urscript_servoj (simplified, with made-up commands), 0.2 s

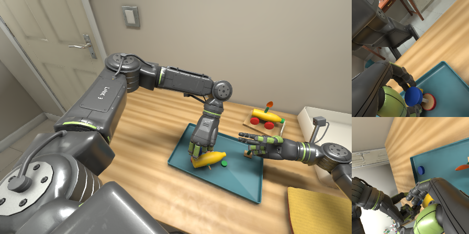R joints 60 26 -68 70 143 -67 53, 465 43 969, -61 72 34, 33 62 -71, 50, tips 15 14 124, 24 79 125, 6 79 126, -10 40 66, -22 39 60. L joints 95 38 -107 93 127 -94 -121, 380 175 884, -2 -3 -100, 99 17 -2, 32, tips 15 -23 124, 24 -70 125, 5 -71 125, -11 -43 56, -22 -42 51. Torso joints 374. Base. Camera 89 51 1347, 57 44 -70, 61 -79 0
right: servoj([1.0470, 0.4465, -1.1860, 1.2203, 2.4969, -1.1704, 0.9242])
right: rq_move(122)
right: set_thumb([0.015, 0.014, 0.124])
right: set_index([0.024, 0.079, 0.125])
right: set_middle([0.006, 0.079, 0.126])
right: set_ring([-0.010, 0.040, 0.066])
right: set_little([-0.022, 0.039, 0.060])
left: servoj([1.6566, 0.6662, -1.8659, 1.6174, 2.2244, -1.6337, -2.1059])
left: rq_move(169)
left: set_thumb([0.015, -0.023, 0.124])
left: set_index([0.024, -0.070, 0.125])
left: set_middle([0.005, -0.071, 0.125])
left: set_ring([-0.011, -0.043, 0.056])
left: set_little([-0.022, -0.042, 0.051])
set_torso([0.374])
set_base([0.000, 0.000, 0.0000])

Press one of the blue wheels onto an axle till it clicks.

right: rq_move(123)
right: set_thumb([0.015, 0.015, 0.124])
right: set_little([-0.021, 0.039, 0.060])
left: servoj([1.6509, 0.6676, -1.8672, 1.6186, 2.2185, -1.6286, -2.1080])
left: rq_move(160)
left: set_index([0.024, -0.072, 0.125])
left: set_middle([0.005, -0.073, 0.125])
left: set_ring([-0.011, -0.044, 0.055])
left: set_little([-0.022, -0.041, 0.051])
set_base([0.000, 0.000, 0.0001])
